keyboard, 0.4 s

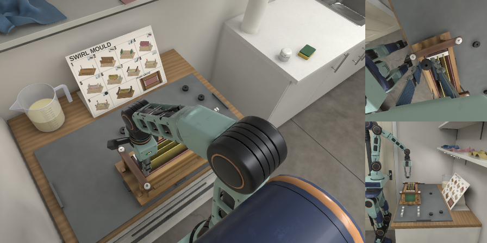R -71 835 406, 0 100 1, -54 -1 84, 30. Base. Camera 1052, 6 82 57, 100 -8 0

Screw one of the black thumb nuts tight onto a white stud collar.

> d12 f21 s42 q16 x30
